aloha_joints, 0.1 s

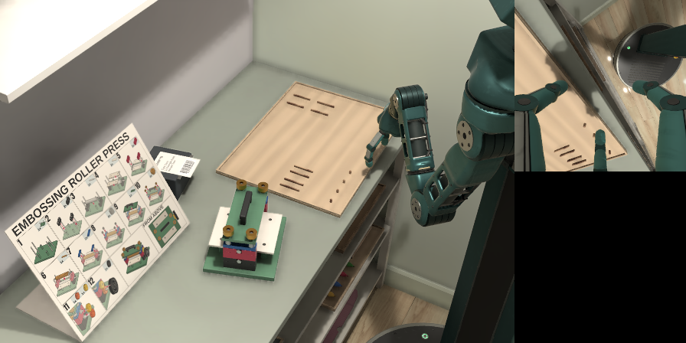R joints 97 16 124 -8 -101 -168, 24 -388 61, 4 -1 -100, 37 93 1, 110, tips 0 -63 153, 55 31 152, -55 32 153. Torso joints 597. Base. Camera 963 876 1303, -30 -70 -65, -92 39 1
[1.692, 0.284, 2.165, -0.137, -1.767, -2.938, 0.75, 0.000, -0.063, 0.153, 0.055, 0.031, 0.152, -0.055, 0.032, 0.153, 0.597, 0.000, 0.000, 0.000]

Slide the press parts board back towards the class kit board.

[1.693, 0.279, 2.171, -0.154, -1.764, -2.977, 0.75, 0.000, -0.064, 0.153, 0.055, 0.031, 0.152, -0.055, 0.032, 0.153, 0.597, 0.000, 0.000, 0.000]
